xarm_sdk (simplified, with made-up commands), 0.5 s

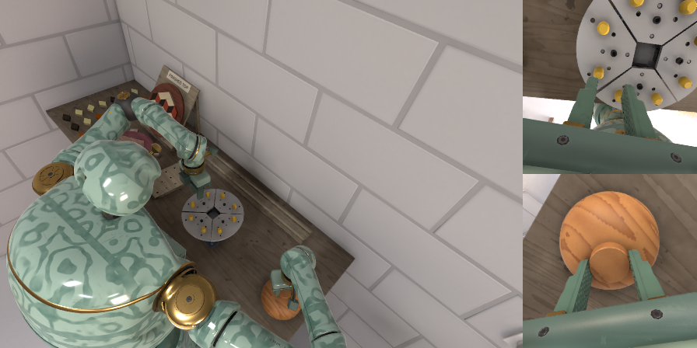R 340 -360 65, 0 0 -100, -72 69 0, 43. L 374 44 197, 0 -1 -100, -24 -97 1, 29. Base. Camera -29 -420 992, 58 33 -75, 59 -80 10
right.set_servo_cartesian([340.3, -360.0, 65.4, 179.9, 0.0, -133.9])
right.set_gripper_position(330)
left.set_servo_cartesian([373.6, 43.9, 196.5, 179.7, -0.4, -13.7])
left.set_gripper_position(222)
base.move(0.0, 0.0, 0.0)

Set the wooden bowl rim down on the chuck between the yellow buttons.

right.set_servo_cartesian([340.5, -360.4, 64.8, 179.8, -0.1, -133.9])
right.set_gripper_position(254)
left.set_servo_cartesian([400.6, 173.4, 206.6, 180.1, -0.1, -13.8])
